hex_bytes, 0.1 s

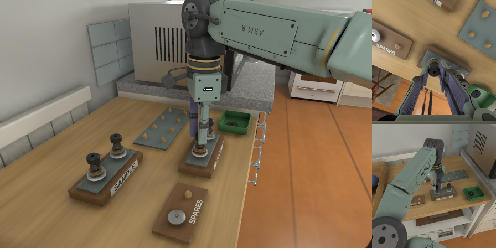R 36 278 470, 0 100 0, -16 0 99, 23. Camera 369, 0 48 88, 100 -1 0

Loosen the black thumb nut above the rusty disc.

8007FF80080380456AD5C
